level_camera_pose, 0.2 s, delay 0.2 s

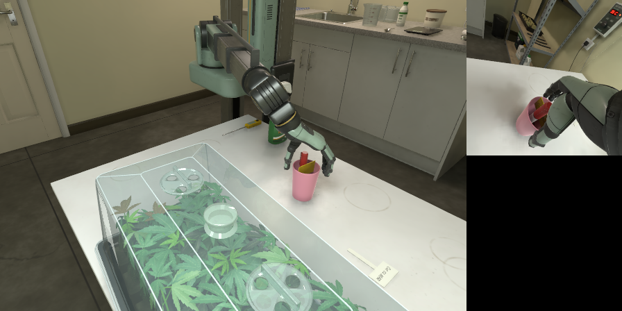R 196 465 689, 0 100 -1, 99 -1 -11, 85, tips 15 -3 124, 21 97 125, 4 96 125, -12 98 122. Camera 566, 0 53 85, 100 0 0
R549616422500600499599499489085t500500500i500500500m500500500r500500500

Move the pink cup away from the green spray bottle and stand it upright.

R549596423500600499599500489085t500501500i500499500
